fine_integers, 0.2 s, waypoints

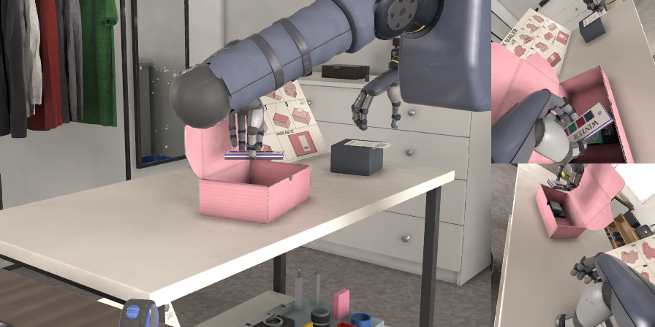R 465 -212 151, 0 0 -100, 36 93 0, 67, tips 15 6 125, 21 88 126, 4 88 125, -12 88 122, -28 90 109. L 424 208 138, -1 0 -100, -72 69 0, 31, tips 16 -22 124, 21 -68 125, 4 -69 125, -12 -67 122, -28 -66 109. Base. Camera -729 1080 413, 79 -58 -21, -59 -80 0
46511,-21177,15128,-5779,-30878,26,6710,1479,568,12473,2091,8754,12557,410,8801,12520,-1228,8800,12162,-2793,8988,10899,42351,20754,13795,12337,-28813,-25,3117,1603,-2215,12435,2139,-6806,12527,397,-6857,12457,-1217,-6726,12218,-2770,-6576,10909,0,0,0

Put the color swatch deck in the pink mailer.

46502,-21205,15107,-5775,-30871,9,6713,1468,581,12475,2088,8773,12556,407,8783,12518,-1225,8818,12162,-2781,9040,10897,44785,16099,13783,10053,-29734,83,1640,1503,-4014,12035,2079,-5840,12268,397,-6657,12457,-1217,-6226,12018,-2762,-6563,10907,13,2,-1
